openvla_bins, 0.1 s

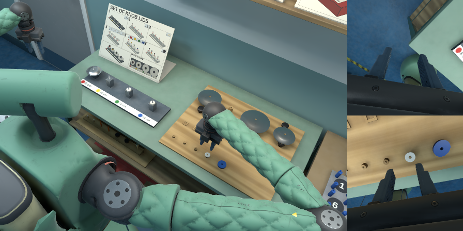R 142 123 1238, -4 63 78, 82 47 -34, 38. L -679 -324 1450, -4 64 77, 99 11 -4, 48. Base. Camera 1124, 4 -64 -77

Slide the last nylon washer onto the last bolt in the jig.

129 133 132 128 128 128 88 128 128 128 128 128 128 112 128 128 128
